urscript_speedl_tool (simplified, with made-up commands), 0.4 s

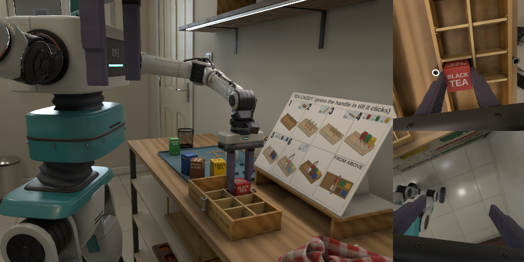R -115 15 455, 0 100 0, -11 0 -99, 128. L 132 357 876, 0 100 0, -92 0 -38, 46. Base. Camera 432, 0 21 98, 100 -1 0

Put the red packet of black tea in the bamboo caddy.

right: speedl(in_tool([0.000, 0.000, 0.000, 0.00, 0.00, 0.00]), a=5)
right: rq_move(0)
left: speedl(in_tool([0.001, 0.000, -0.002, 0.00, 0.00, 0.00]), a=5)
left: rq_move(134)
set_base([0.000, 0.000, 0.000])
